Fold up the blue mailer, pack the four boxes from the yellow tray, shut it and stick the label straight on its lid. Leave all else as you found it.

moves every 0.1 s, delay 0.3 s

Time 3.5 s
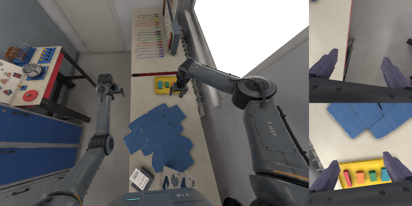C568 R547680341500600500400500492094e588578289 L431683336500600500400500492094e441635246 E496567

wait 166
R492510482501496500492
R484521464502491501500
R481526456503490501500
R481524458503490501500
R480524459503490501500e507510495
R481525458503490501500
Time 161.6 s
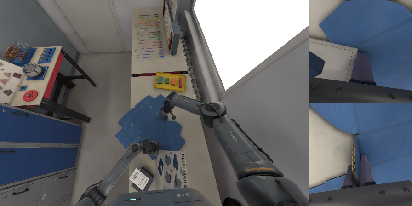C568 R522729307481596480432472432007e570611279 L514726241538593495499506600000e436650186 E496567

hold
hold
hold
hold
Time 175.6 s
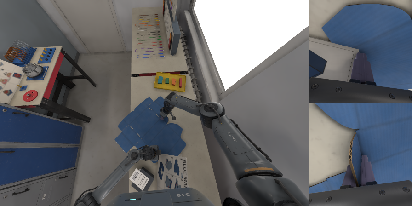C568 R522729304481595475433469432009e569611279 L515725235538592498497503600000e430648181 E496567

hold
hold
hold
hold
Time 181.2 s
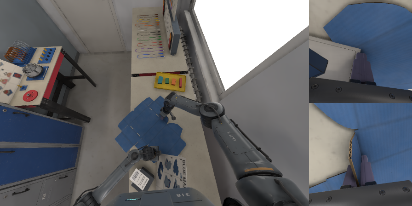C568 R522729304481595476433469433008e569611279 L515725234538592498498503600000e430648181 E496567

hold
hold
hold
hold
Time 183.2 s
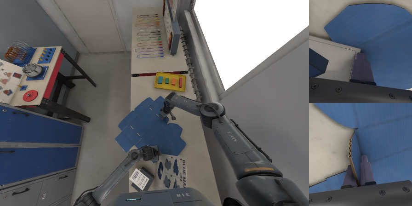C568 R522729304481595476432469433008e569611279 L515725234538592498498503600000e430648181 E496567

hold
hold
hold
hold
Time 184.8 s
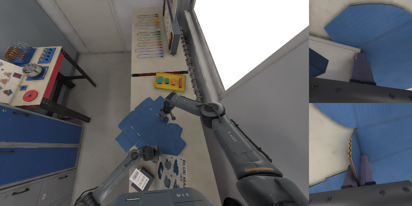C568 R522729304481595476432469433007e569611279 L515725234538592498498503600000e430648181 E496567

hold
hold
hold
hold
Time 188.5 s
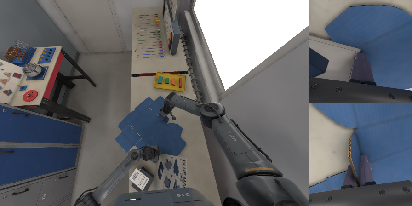C568 R522729305481595476432469433007e569611279 L515725234538592498497503600000e430648181 E496567

hold
hold
hold
hold
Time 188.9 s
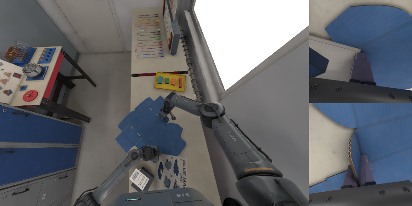C568 R522729305481595476432469433007e569611279 L515725234538592498497503600000e430648181 E496567

hold
hold
hold
hold
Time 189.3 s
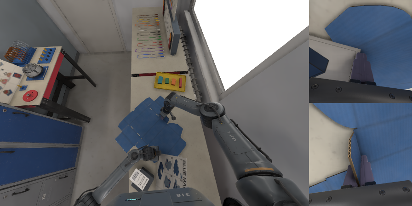C568 R522729305481595476432469433007e569611279 L515725234538592498497503600000e430648181 E496567

hold
hold
hold
R504501512
hold
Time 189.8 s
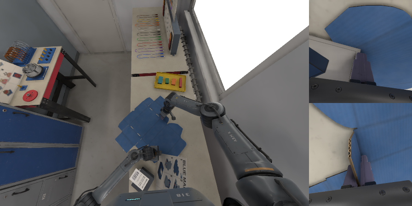C568 R522729305481595476432469433007e570611279 L515725234539592498497503600000e430648181 E496567

hold
hold
hold
R503501513
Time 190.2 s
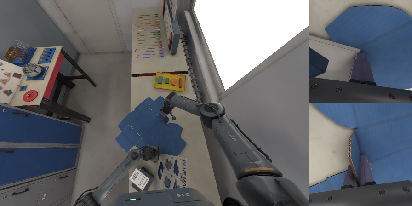C568 R522729305481595476432469433007e569611279 L515725234538592498497503600000e430648181 E496567

hold
L498504485
L498504482
L497504480
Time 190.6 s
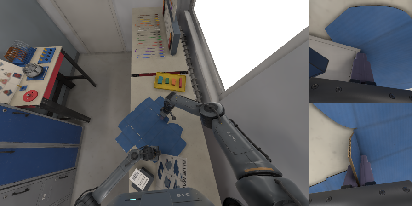C568 R522729305481595476432469433007e569611279 L515725234538592498497503600000e430648181 E496567

L497504479
L498504478
L502503481
L500499498
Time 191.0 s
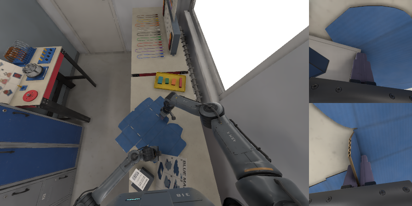C568 R522729304481595475432469433007e569611278 L515725234538592499497503600000e429648180 E496567

L498500496
L498500493
L499500493
R499503499 L499500494
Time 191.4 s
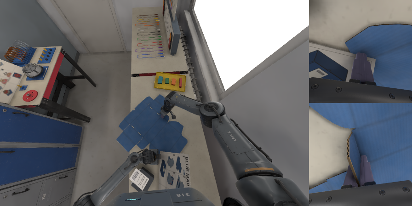C568 R523728308482596479431473433007e569611279 L514726228538593495499506600000e429647178 E496567

L499500493
L498500492
L499499493
L499499494
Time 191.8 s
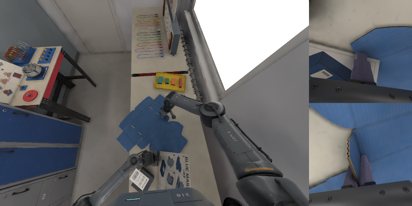C568 R523728308482596480431473433007e569611279 L514726225538593494499506600000e427647177 E496567

L499500493
L498500493
L498500493
L499500493
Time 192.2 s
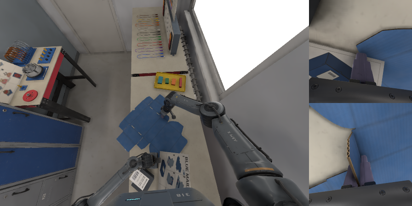C568 R523728308482596479431473433006e569611279 L514726222538593494499506600000e426646175 E496567

L499500493
L499500493
L498500493
L499500493
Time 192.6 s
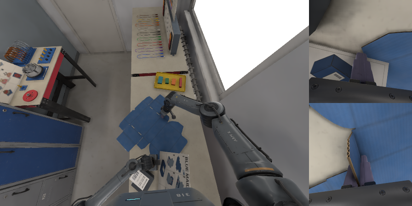C568 R523728308482596479431473433006e569611279 L513726219538593494500506600000e424645174 E496567

L499500493
L499499493
L498499493
L498500493
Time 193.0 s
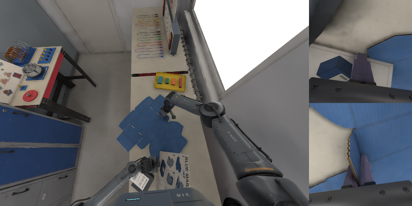C568 R523728308482596479431473433006e569611279 L512726216537593494499506600000e422644173 E496567

L499500493
L499500493
hold
hold
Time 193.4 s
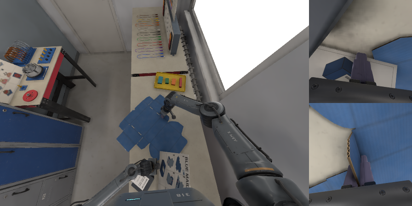C568 R523728308482596479431473433006e569611279 L512725213537593494499506600000e420643172 E496567

hold
hold
hold
hold
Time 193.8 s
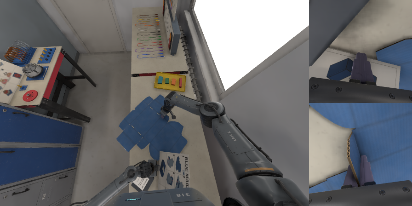C568 R523728308482596479431473433006e569611279 L512725211537593494499506600000e420643171 E496567

hold
hold
hold
hold
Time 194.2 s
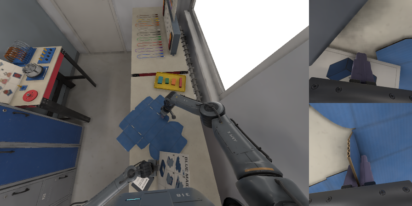C568 R523728308482596479432473432006e569611279 L512725211537593494499506600000e420643171 E496567

hold
hold
hold
hold
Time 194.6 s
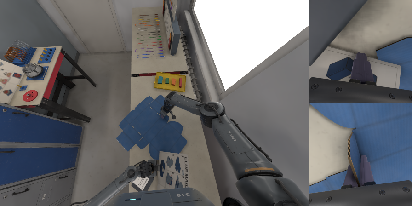C568 R523729308482596480432473432006e569611279 L512725211538593494499506600000e420643171 E496567

hold
hold
hold
hold
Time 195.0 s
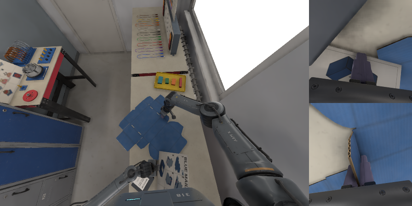C568 R523729308482596480432473432006e569611279 L512725211538593494499506600000e420643171 E496567

hold
hold
hold
hold
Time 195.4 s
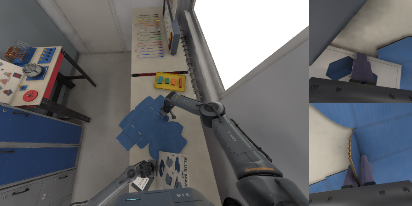C568 R523729308482596480432473432006e569611279 L512725211537593494499506600000e420643171 E496567

hold
hold
hold
hold
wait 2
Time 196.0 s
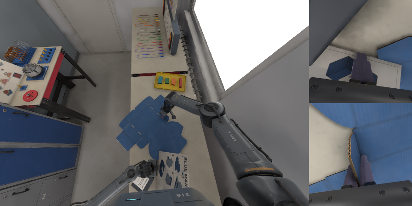C568 R523729308482596480432473432006e569611279 L512725211537593494499506600000e420643171 E496567

hold
hold
hold
hold
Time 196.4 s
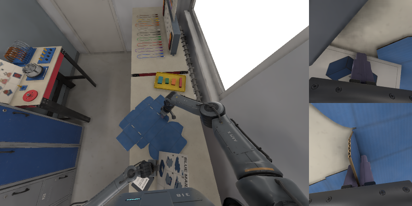C568 R523729308482596480432473432006e569611279 L512725211538593494499506600000e420643171 E496567

hold
hold
hold
hold
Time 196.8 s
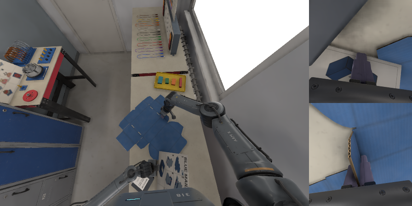C568 R523729308482596480432473432006e569611279 L512725211537593494499506600000e420643171 E496567

hold
hold
hold
hold
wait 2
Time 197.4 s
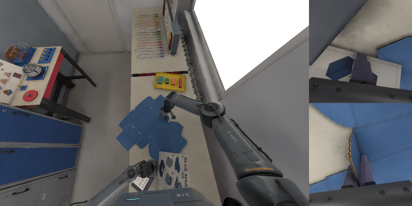C568 R523729308482596480432473432006e569611279 L512725211538593494499506600000e420643171 E496567

hold
hold
hold
L500500499
hold
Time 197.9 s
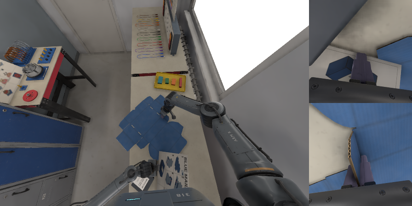C568 R523729308482596480432473432006e570611279 L512725211537593494499506600000e420643171 E496567

hold
hold
hold
hold
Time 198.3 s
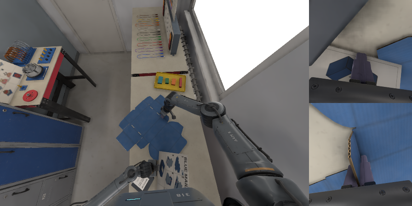C568 R523729308481596480432473432006e570611279 L512725211537593494499506600000e420643171 E496567

hold
hold
hold
hold
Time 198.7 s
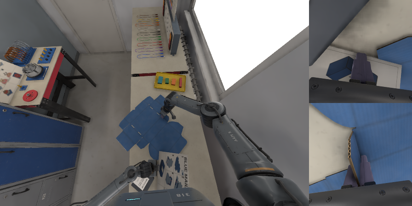C568 R523729308482596480432473432006e570611279 L512725211537593494499506600000e420643171 E496567

hold
hold
hold
hold
hold
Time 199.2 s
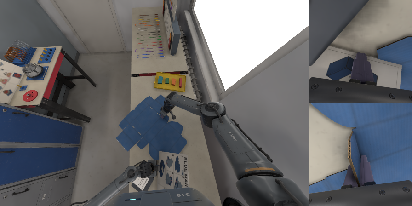C568 R523729308481596480432473432006e570611279 L512725211538593494499506600000e420643171 E496567

hold
hold
hold
hold
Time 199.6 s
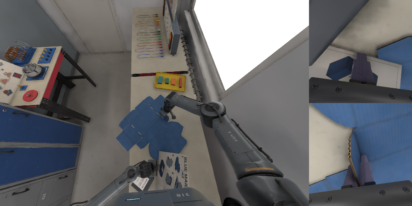C568 R523729308481596480432473432006e570611279 L512725211537593494499506600000e420643171 E496567

hold
hold
hold
hold
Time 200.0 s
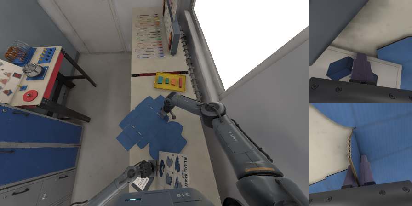C568 R523729308481596480432473432006e570611279 L512725211538593494499506600000e420643171 E496567

hold
hold
hold
hold
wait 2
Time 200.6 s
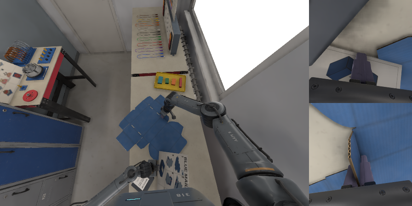C568 R523729308481596480432473432006e570611279 L512725211537593494499506600000e420643171 E496567

hold
hold
hold
hold
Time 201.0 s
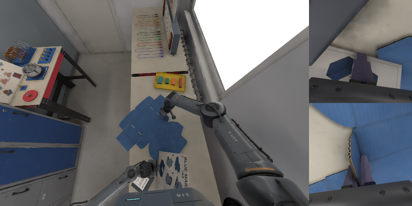C568 R523729308481596480432473432006e570611279 L512725211537593494499506600000e420643171 E496567

hold
hold
hold
hold
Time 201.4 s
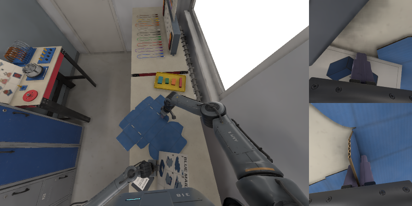C568 R523729308481596480432473432006e570611279 L512725211537593494499506600000e420643171 E496567

hold
hold
hold
hold
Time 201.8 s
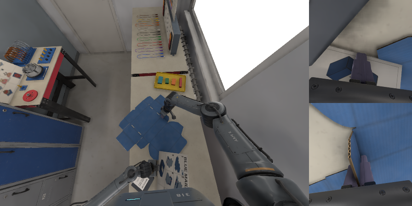C568 R523729308481596480432473432006e570611279 L512725211537593494499506600000e420643171 E496567

hold
hold
hold
hold
L497499507500507501540
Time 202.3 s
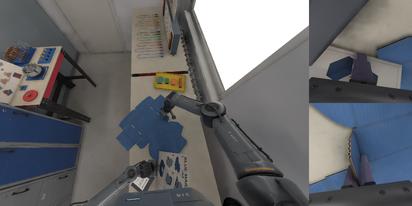C568 R523729308481596480432473432006e570611279 L512725211537593494499506600000e420643171 E496567

L494498514500514502540
L494498520499514503540
L494498520497512503540
L495497521496509504540
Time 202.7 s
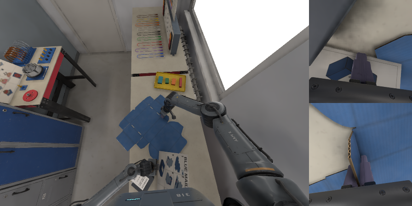C568 R523729308481596480432473432006e570611279 L511725213536593492507506600000e420643172 E496567

L494497522496506505540
L496498520496504505540
L498499516496502505540
L503500508497499503500
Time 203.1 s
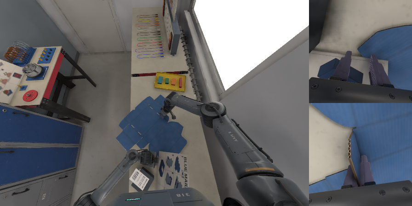C568 R523729308481596480432473432006e570611279 L508724222529594483522511597046e430648179 E496567

L506500501498497502500
L507501497498496502500
L507501497499495501500
L507501497499495501500
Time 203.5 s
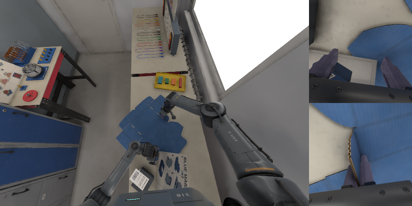C567 R515730309481596480432473432006e563612280 L501725229525594478523517596093e434652186 E496567

L507501497499496501500
L508501497499496501500
L507501497499496501500
L504501498499497501500
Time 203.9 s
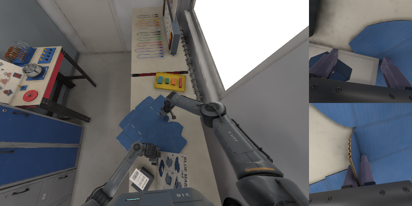C568 R523729308481596480432473432006e570611279 L512724227524594478515519597093e443650184 E496567

L501500500
hold
hold
hold
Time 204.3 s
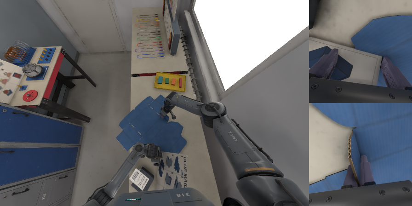C567 R515730310481596480432473432006e563612280 L507726227524594477511521597093e437652185 E496567

R504502500 L505500500
R508502500500499500500 L510500500500499500500
R514502500 L516500500
R517502500500499500500 L519500500500499500500
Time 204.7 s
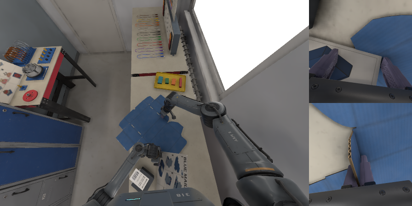C568 R523729308481596480432473432006e570611279 L514724226524594477510521597093e445650184 E496567

R519502501 L523500500
R521502501500498500500 L525500501500498499500
R522502501 L525500501
R521503502501499500500 L524499501500498500500
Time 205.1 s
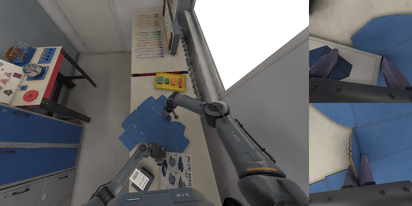C568 R528729308481596480433472431006e574610279 L521724226524595478509521597093e447650186 E496567

R520503501501498500500 L523499500
R519503501 L521500500501498500500
R515503501 L516500500
R512503500 L512500500
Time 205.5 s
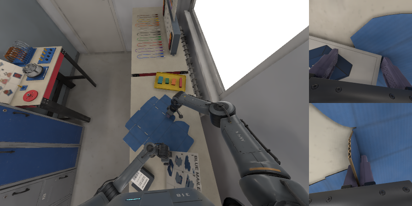C568 R537729309481596479435472430006e579609279 L532724227525594478507521598093e452651190 E496567

R507503500 L507500500
hold
hold
hold
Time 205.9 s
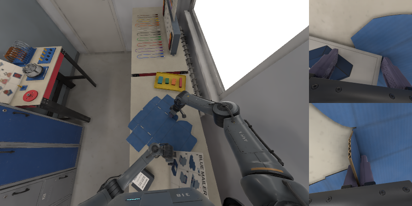C568 R542729310481596479435472429006e583609279 L538724227525595479506520598093e455651194 E496567

hold
hold
hold
hold
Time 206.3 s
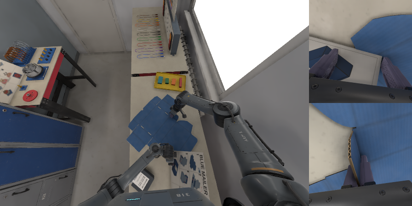C568 R542729310482596479435472429006e583609279 L538724227525595479505520598093e455651194 E496567

hold
hold
hold
hold
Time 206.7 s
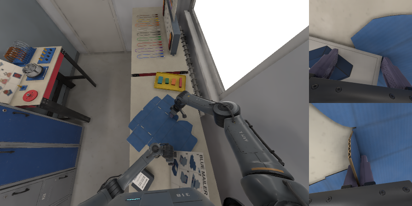C568 R543729310482596479435472429006e583609279 L538724227525595479505520598093e455651194 E496567

hold
hold
hold
hold
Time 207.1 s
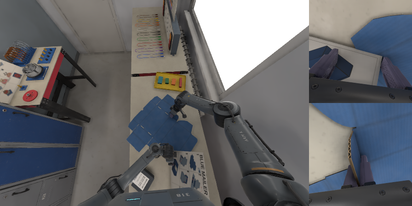C568 R543729310482596479435472429006e583609279 L538724227525595479505520598093e455651194 E496567

hold
hold
hold
hold
hold
